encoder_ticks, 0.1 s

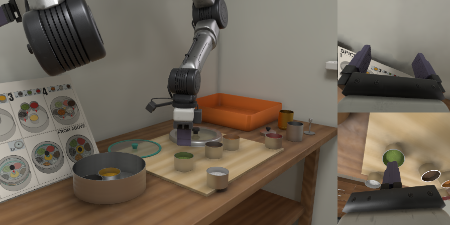R joints 3 44 -107 105 -10 -62 -104, -40 -213 95, 0 0 -100, 52 -86 0, 0. L joints -32 4 -44 137 -73 -55 -122, 281 79 441, 95 14 -27, 18 -98 12, 94. Torso joints 738. Base. Camera -601 572 429, 60 -76 -25, -79 -62 0
2079,2550,832,3247,1932,1339,863,0,1680,2093,1546,3612,1218,1427,664,94,738,0,0,2048

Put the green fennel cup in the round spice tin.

2076,2527,835,3191,1933,1372,869,0,1680,2093,1546,3612,1218,1427,664,94,738,0,0,2048
